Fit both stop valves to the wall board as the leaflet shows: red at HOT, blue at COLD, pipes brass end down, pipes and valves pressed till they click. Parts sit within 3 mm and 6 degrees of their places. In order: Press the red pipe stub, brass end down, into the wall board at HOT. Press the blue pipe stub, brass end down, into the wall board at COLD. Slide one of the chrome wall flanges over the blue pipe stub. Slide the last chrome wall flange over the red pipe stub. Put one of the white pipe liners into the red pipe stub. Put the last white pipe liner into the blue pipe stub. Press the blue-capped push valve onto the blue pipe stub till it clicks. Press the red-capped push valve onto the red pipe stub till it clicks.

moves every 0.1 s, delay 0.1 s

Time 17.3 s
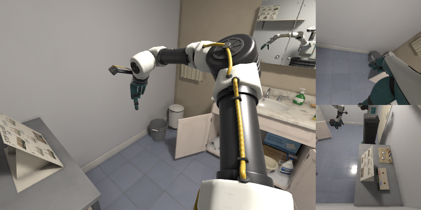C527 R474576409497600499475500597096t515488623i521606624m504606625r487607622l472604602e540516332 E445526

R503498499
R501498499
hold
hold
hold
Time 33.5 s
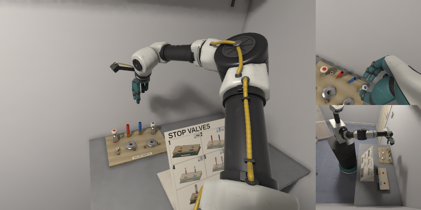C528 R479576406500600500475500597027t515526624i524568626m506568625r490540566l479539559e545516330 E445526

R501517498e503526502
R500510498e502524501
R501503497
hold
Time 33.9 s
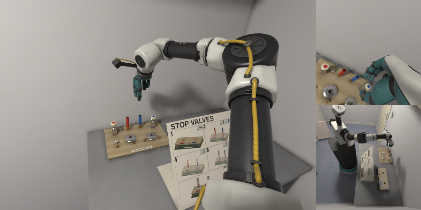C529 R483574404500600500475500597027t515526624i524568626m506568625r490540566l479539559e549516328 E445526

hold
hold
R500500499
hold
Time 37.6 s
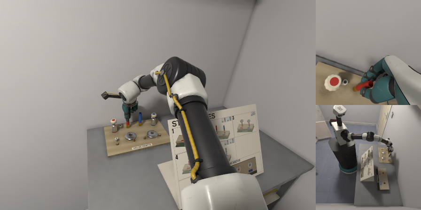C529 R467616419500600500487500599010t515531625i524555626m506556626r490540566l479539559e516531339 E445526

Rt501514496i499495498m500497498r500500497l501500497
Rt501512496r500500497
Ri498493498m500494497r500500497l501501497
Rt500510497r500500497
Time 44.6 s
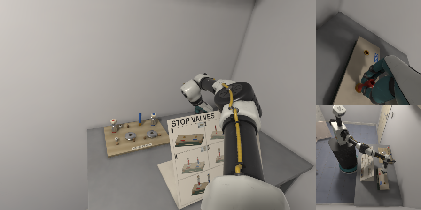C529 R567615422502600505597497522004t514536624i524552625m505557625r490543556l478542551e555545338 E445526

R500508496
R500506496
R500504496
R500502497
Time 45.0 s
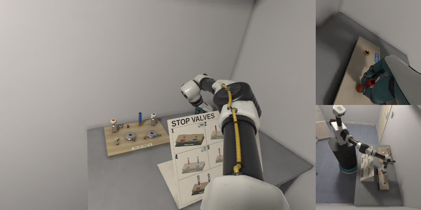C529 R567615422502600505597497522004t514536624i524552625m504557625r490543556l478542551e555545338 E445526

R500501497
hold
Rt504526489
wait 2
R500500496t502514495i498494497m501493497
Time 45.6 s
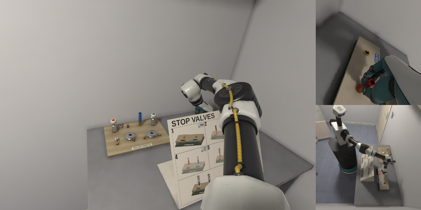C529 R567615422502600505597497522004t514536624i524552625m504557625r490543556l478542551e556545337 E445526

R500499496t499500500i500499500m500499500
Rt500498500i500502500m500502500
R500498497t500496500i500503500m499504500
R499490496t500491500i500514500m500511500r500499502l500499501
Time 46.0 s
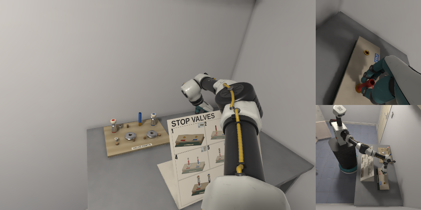C529 R567614421501600504598498522008t514533624i525554625m504559625r490543556l478542551e556545337 E445526

R500480496t501490500i501516500m501511500r500497503l500500503
R500472496t501495500i499511500m502505500r500498506l500499503
R500471496i499503500r500499504l501498506
R500479496t500501500i499499500
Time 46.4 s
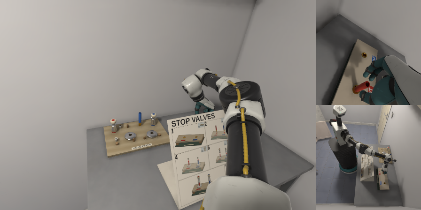C529 R567608421501600504597498522029t515525624i524569625m506569625r490540561l478541554e557543336 E445526

R500489497m500499500r500500502l500500503
Rr500500502l500500502
Rr500500502
Rr500500502
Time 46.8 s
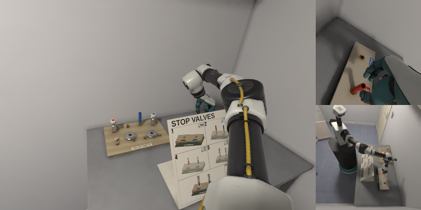C529 R567604421501600504598498522027t515525624i524568625m506568625r490540563l478540559e558542335 E445526

Rr500500502
hold
R500498496r500500501
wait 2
R500498496
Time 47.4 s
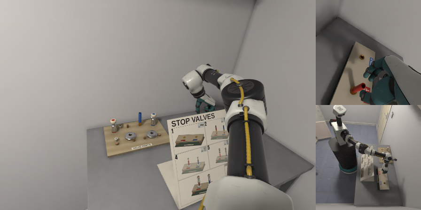C529 R567604421502600504597498522027t515525624i524568625m506568625r490540566l478539559e558542335 E445526

hold
hold
R487494499499496499500
R473490501499491499500
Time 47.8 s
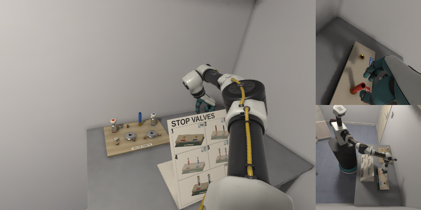C529 R567604421501600504598498522027t515525624i524568625m506568625r490540566l478539559e558542335 E445526

R457488503499485500500
R449490504499482501500
R444493504499480501500
R443497504499480501500
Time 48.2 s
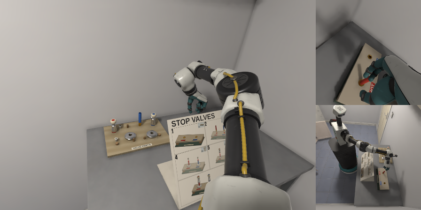C529 R553601423501600503592498538027t515525624i524568625m506568625r490540566l478539559e553537336 E445526

R443499503499479501500
R443500503499479501500
R442501501500479501500
R442502500500479501500
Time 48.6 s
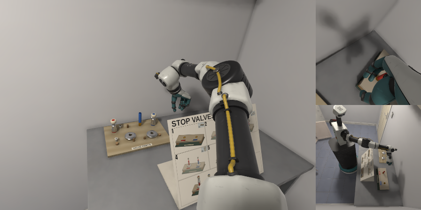C529 R531601425500600501579499562027t515525624i524568625m506568625r490540566l478539559e543532337 E445526

R442502499500479501500
R442502499500480501500
R442502498500480501500
R444503498500480500500
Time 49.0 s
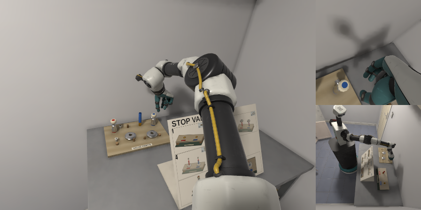C529 R508603425500600501559500581027t515525624i524568625m506568625r490540566l478539559e532529338 E445526

R449503498500480500500
R455503498500482500500
R469504498500487500500
R482505498500493500500
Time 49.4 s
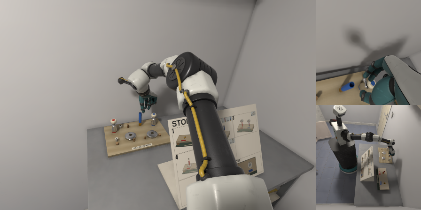C529 R488605425500600500536500593027t515525624i524568625m506568625r490540566l478539559e521529338 E445526

R493503498500497501500
hold
hold
hold
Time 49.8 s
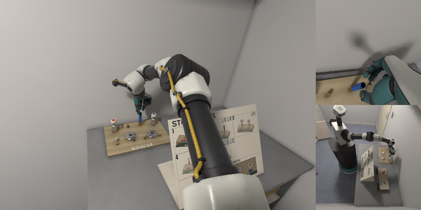C529 R483607425500600499530501595027t515525624i524568625m506568625r490540566l478539559e518530338 E445526

R500498498
R500500498
R501510498
R501520499
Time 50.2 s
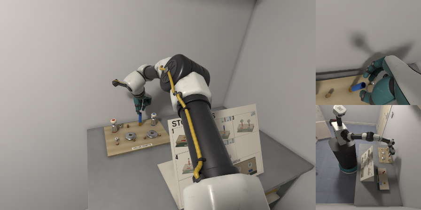C529 R483608425500600500530501595027t515525624i524568625m506568625r490540566l478539559e518530338 E445526

R502522498
R501516499
R501507498
hold
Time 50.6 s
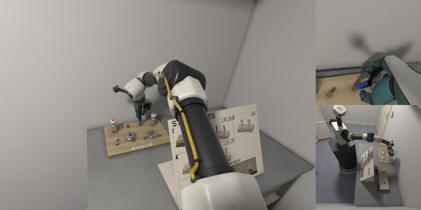C529 R484615425500600499530501595027t515525624i524568625m506568625r490540566l478539559e516534339 E445526

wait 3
R500498498
hold
R500498499
hold
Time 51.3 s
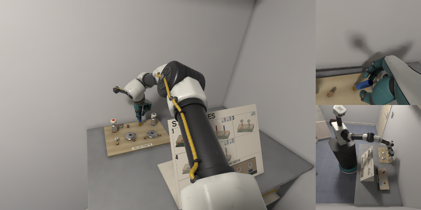C529 R483616425500600499530501595027t515525624i524568625m506568625r490540566l478539559e516534340 E445526

hold
hold
Rt500504500i500495500m500495500
hold
Rt500504500i500495500m500495500
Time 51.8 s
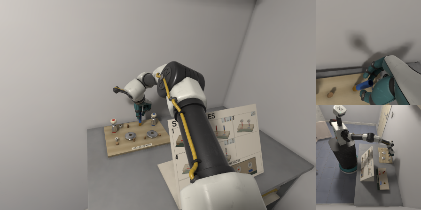C529 R483616425500600499530501595023t515527624i524565625m506565625r490540566l478539559e516534340 E445526

Rt500503500i500495500m500495500
Rt500503500i500495500m500495500
Rt500503500i500495500m500495500
Rt500503500i500495500m500495500
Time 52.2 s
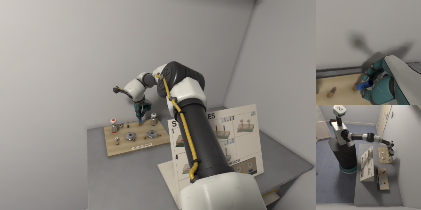C529 R483616425500600499530501595013t515531624i524559625m506559625r490540566l478539559e516534340 E445526

Rt500504500i500495500m500495500
Rt500499500i500494500m500501500
Rt500504499i499498499m500498499
Rt501509497i498498498m500496497r500501498l501500498
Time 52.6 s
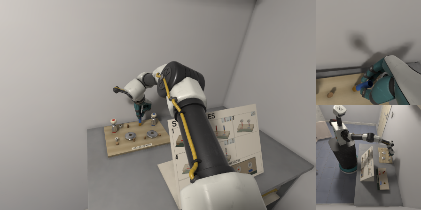C529 R483616426500600500530500595010t515531625i525554626m506557626r490540566l478539559e516534340 E445526

Rt501510497m500496498r500500497
Ri499497499r500500497l501500497
Rr500500497
Rr500500497l500500498
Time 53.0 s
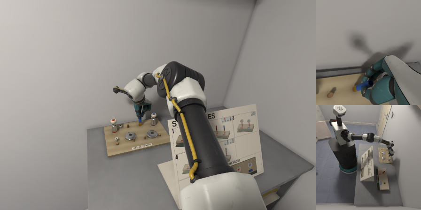C529 R483616425500600499530501595008t515533624i524556626m506557625r490540563l479540556e516534340 E445526

Ri499495498r500500497l500500498
Rm500496498r500500497l500501498
Rr500501497l501501498
R500493498t501509498l500501498
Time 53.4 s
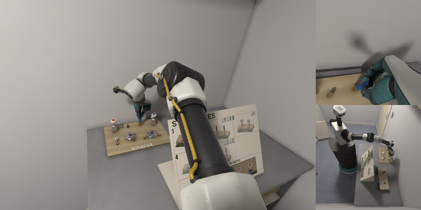C529 R483616425500600499530501595008t515533624i524555625m506556625r490540559l479540554e516534340 E445526

R500486498r500501498l500501498
R505478496500502500500
R513472492498505500500m500495498r500501499l500501499
R524471487496510500500
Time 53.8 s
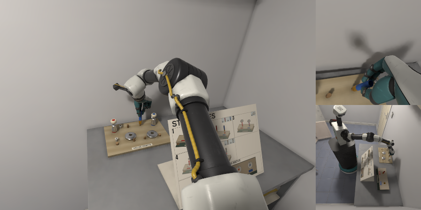C529 R484611425500600499532501595008t515533624i524556625m506557625r490541557l478541552e517532339 E445526

R534474482494514500500t501510497r499501499
R542478483494518499500t501511497i499495498r499501499
R546481488496519498500
R549483495499519498500
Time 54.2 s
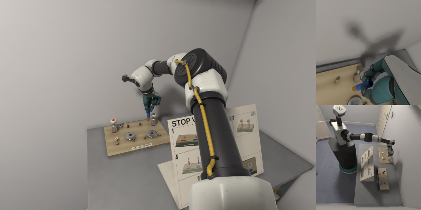C529 R497602420499600493549507587008t515533624i524555625m507557625r490542556l478542551e527526337 E445526

R551486502501519498500
R551488507503519498500
R551490511504519498500
R549491510504518499500
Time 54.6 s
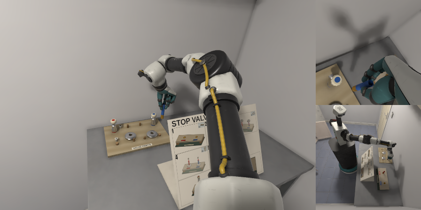C529 R516597421499600495569504572008t515533624i524556625m507557625r490542556l478542551e536527337 E445526

R545492507504517499500
R537492504503514499500
R527494501502510499500
R516495499501506499500
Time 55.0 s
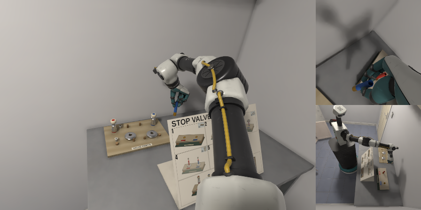C529 R532595425499600499583501556008t515533624i524556625m507557625r490542556l478542551e541530337 E445526

hold
hold
hold
hold
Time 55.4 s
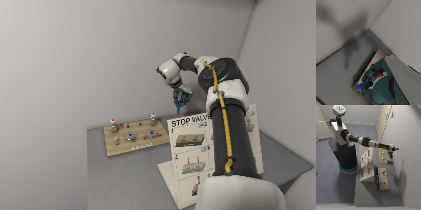C529 R535594425500600500585500553008t515533624i524556625m507557625r490542556l478542551e542531337 E445526

B498497500
B494492499
B490486499
B486481498
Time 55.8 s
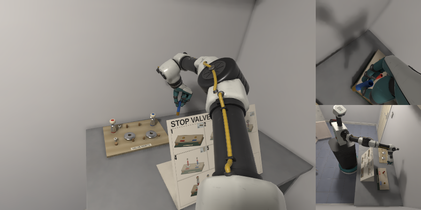C529 R536594425501600500585500553008t515533624i524556625m507557625r490542556l478542551e542531337 E445526

B482476498
B479472497
B477469497
B475467497
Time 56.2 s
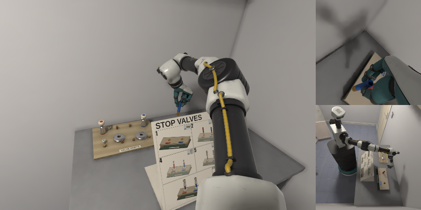C529 R536595425500600500585500553008t515533624i524556625m507557625r490542556l478542551e540531337 E445526

B474466497
B475467497
B476468497
B477470497
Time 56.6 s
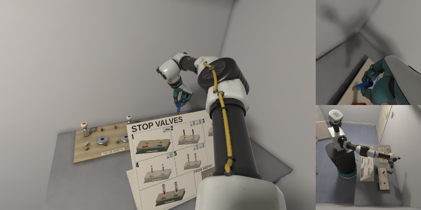C529 R535595425500600500585500553008t515533624i524556625m507557625r490542556l478542551e539531336 E445526

B479472498
B483477498
B487482498
B491488499
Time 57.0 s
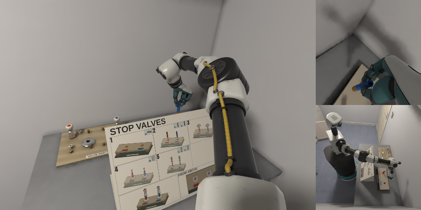C529 R535595425500600500585500553008t515533624i524556625m507557625r490542556l478542551e539530336 E445526

B495494500
R498498497
hold
hold
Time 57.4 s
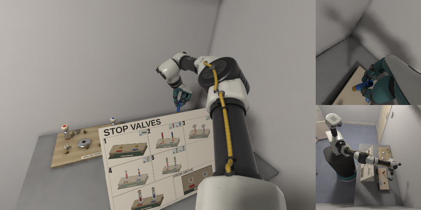C529 R535594425500600500585500553008t515533624i524556625m507557625r490542556l478542551e542530337 E445526

hold
hold
Ri499496499m499494498
hold
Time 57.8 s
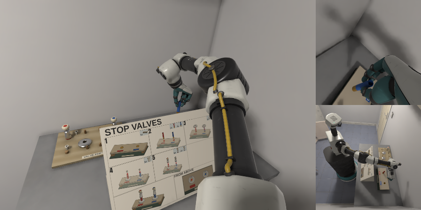C529 R535595425500600500585500553008t515533624i524556625m507557625r490542556l478542551e542531337 E445526

hold
R510505495500503500500
R521512492500506500500
R530520490500509500500
